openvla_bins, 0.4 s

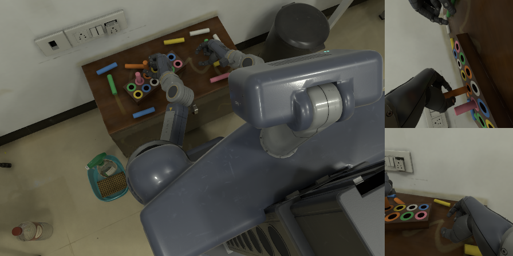R 29 -278 1192, -66 23 72, -29 -96 4, 17, tips 15 25 125, 15 69 126, 7 43 74, -10 40 66, -21 39 60. L -164 -223 1115, -83 -12 55, -34 89 -31, 6, tips 15 -32 124, 16 -61 125, 7 -45 63, -10 -43 56, -22 -42 51. Base. Camera 1479, 4 -32 -95

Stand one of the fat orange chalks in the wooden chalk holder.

128 128 128 128 128 128 43 128 128 128 128 128 128 128 128 128 128 128 128 128 128 128 128 131 135 128 128 128 0 128 128 128 128 128 128 128 128 128 128 128 128 128 128 128 128 128 128
